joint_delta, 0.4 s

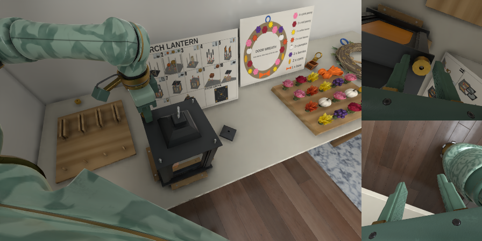R joints 94 94 -90 140 119 -105 -4, 300 -370 201, 1 0 -100, -99 12 0, 48. L joints 92 62 -86 133 123 -110 68, 362 238 204, -1 -1 -100, 63 78 -1, 36. Torso joints 309. Base. Head 24 55. Camera 143 29 573, 52 23 -82, 40 -92 0

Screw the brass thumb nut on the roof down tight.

L557500438502491538952500 B500500500 E500499
